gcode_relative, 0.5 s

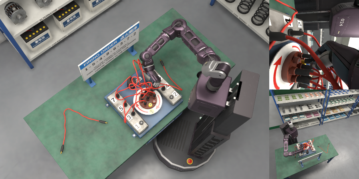R 341 -16 151, 3 73 -69, -97 18 15, 1, tips 8 30 104, 14 49 105, 6 38 53, -8 36 47, -18 36 43. Base. Camera 252 637 1744, 11 -36 -93, -95 -32 1

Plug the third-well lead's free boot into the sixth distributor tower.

G91 G1 X-0.5 Y-0.1 Z-13.3 A0.0 B0.0 C0.0 S0.0
